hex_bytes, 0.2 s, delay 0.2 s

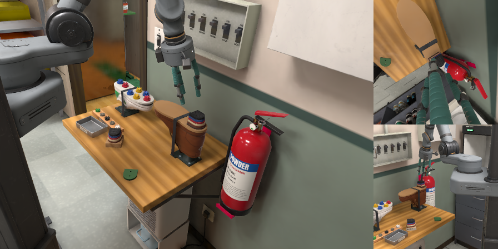R 41 413 841, 27 96 13, 48 -25 84, 58. Base. Camera 729, 5 54 84, 100 -9 0

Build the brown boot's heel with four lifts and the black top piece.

80D7EB7EC7F77FF802731800800800
